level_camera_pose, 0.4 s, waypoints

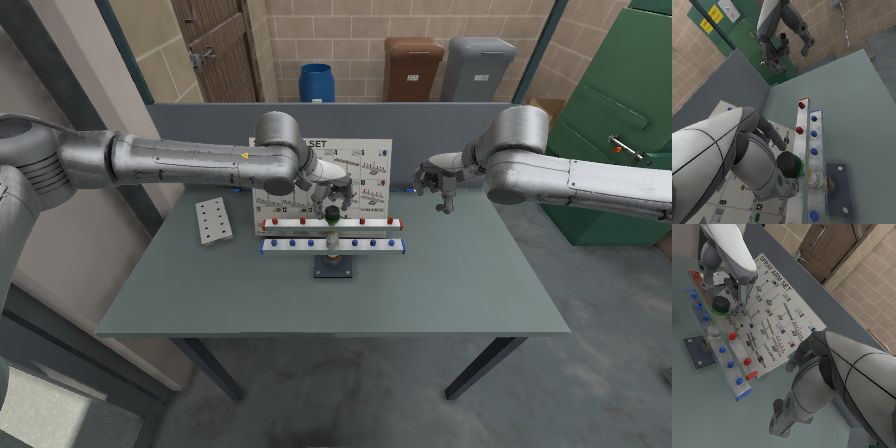R 214 410 485, 0 100 1, -47 -1 88, 28, tips 15 20 122, 17 82 123, 6 47 80, -11 43 71. L -7 446 494, -2 100 0, -85 -2 -52, 29, tips 13 -19 134, 17 -82 135, 7 -47 80, -11 -44 71. Base. Head -1 45. Camera 654, 0 71 71, 100 0 0
R554603371500600501453499588028t500500500i500500500m500500500r500500500 L498611374498600500415498448029t500500500i500500500m500500500r500500500 B500500500 E500500

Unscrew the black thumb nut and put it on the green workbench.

R554603371500600500453500588028r500500501 L498611374500600501403500523029
